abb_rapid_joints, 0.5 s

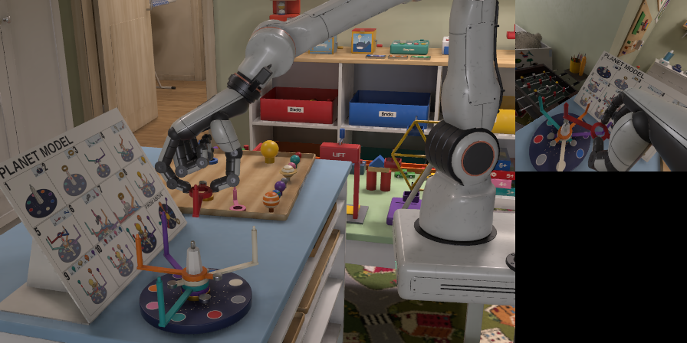R joints -24 -5 118 -5 33 10, 548 267 173, -4 24 -97, 99 14 0, 19, tips 24 39 155, 24 93 156, 9 64 89, -15 61 80, -31 60 72. Torso joints 358. Base. Camera 268 1311 590, 16 -93 -33, -99 -16 -2
MoveAbsJ [-24.1,-4.8,117.6,-5.2,32.6,10.2], vmax, fine, tool0;
g_MoveTo 19.0;
Set_thumb [24.4,38.6,155.0];
Set_index [24.2,93.5,156.3];
Set_middle [9.2,64.2,88.9];
Set_ring [-14.7,61.0,79.6];
Set_little [-31.3,59.6,72.4];
Set_torso [358.2];
Set_base [0.0,0.0,0.0];

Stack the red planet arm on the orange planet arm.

MoveAbsJ [-25.8,7.2,107.4,23.5,39.3,-37.7], vmax, fine, tool0;
g_MoveTo 3.8;
Set_thumb [25.3,51.6,150.0];
Set_index [25.6,81.5,151.4];
Set_middle [9.2,64.2,88.8];
Set_ring [-15.0,61.5,79.2];
Set_little [-30.6,59.6,72.4];
